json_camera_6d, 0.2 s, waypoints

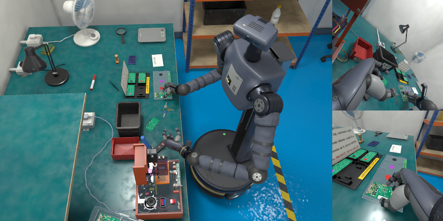R -16 -116 1970, -55 51 67, -4 -81 58, 25, tips 15 19 124, 15 75 125, 6 43 74, -10 40 66, -21 39 59. L 27 109 1607, -5 -72 69, 99 -12 -5, 27, tips 15 -17 124, 15 -76 125, 6 -43 74, -10 -41 66, -21 -39 59. Base. Camera 1542, 0 -59 -81
{"right": {"position": [-0.016, -0.116, 1.970], "rotation": [-0.837, -0.292, -0.463, -0.040, -0.811, 0.584], "gripper": 0.025, "thumb": [0.015, 0.019, 0.124], "index": [0.015, 0.075, 0.125], "middle": [0.006, 0.043, 0.074], "ring": [-0.010, 0.040, 0.066], "little": [-0.021, 0.039, 0.059]}, "left": {"position": [0.027, 0.109, 1.607], "rotation": [-0.123, -0.684, -0.719, 0.991, -0.124, -0.052], "gripper": 0.027, "thumb": [0.015, -0.017, 0.124], "index": [0.015, -0.076, 0.125], "middle": [0.006, -0.043, 0.074], "ring": [-0.010, -0.041, 0.066], "little": [-0.021, -0.039, 0.059]}, "base": [0.000, 0.000, 0.000]}

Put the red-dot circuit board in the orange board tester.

{"right": {"position": [-0.016, -0.123, 1.961], "rotation": [-0.837, -0.292, -0.463, -0.040, -0.811, 0.584], "gripper": 0.025, "thumb": [0.015, 0.019, 0.124], "index": [0.015, 0.075, 0.125], "middle": [0.006, 0.043, 0.075], "ring": [-0.010, 0.040, 0.065], "little": [-0.021, 0.039, 0.059]}, "left": {"position": [0.027, 0.109, 1.607], "rotation": [-0.123, -0.684, -0.719, 0.991, -0.124, -0.052], "gripper": 0.027, "thumb": [0.015, -0.018, 0.124], "index": [0.015, -0.076, 0.125], "middle": [0.007, -0.043, 0.075], "ring": [-0.010, -0.041, 0.066], "little": [-0.021, -0.039, 0.059]}, "base": [0.000, 0.000, 0.000]}
